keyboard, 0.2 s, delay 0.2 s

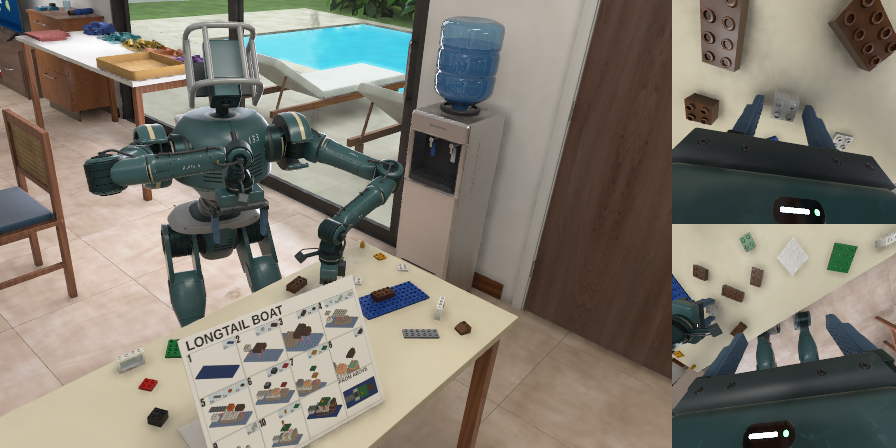R -198 699 1270, 0 100 0, -89 0 -46, 110. L 32 947 1382, 0 100 1, 5 -1 100, 54. Base. Camera 967, 3 46 89, 100 -6 0

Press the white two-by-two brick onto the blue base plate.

L> x40
